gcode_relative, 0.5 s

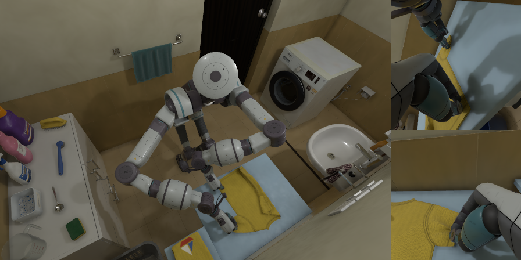R 814 -180 818, 11 58 -81, 99 -16 2, 0, tips 23 52 151, 25 66 153, 9 56 79. L 584 -141 825, 7 53 -85, -100 6 -5, 0, tips 21 -47 153, 25 -66 155, 9 -55 93. Base. Camera 864 -553 2055, -48 32 -82, 48 88 6

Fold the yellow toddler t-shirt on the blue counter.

T1 G91 G1 X0.4 Y-0.3 Z0.8
T1 M100 (index) -0.3 -1.4 -1.0
T2 G91 G1 X0.1 Y-0.5 Z-1.7 A0.0 B0.0 C0.0 S0.4
T2 M100 (thumb) 1.9 -19.6 -7.5
T2 M100 (index) 4.4 21.9 -8.5
T2 M100 (middle) 0.0 1.1 -3.8
